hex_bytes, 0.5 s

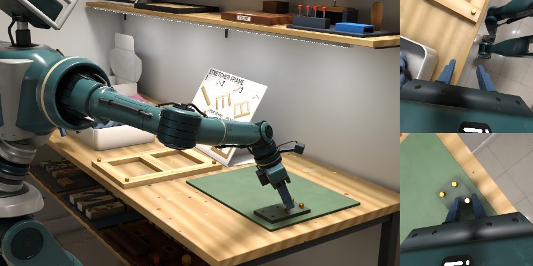R 238 595 1414, 42 91 5, 12 -1 -99, 26. L -447 556 1936, 29 91 -30, -73 0 -69, 50. Base. Camera 1445, 0 28 96, 100 -1 0

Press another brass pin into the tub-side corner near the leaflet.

7D780585F80B7FE7EAC2C8008008008008008008C0800800800
